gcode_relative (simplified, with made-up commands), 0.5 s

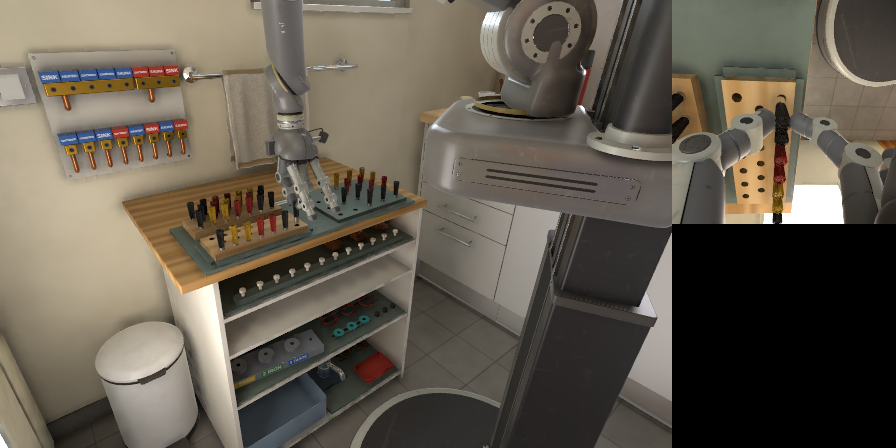R 509 -115 101, -4 2 -100, -87 48 5, 12, tips 0 -20 176, 30 118 163, 0 15 178, -30 114 166. Base. Camera 63 660 485, 36 -82 -45, -91 -40 1

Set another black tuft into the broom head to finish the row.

G91 G1 X-0.7 Y0.2 Z-8.0 A0.0 B0.0 C0.0 S0.0
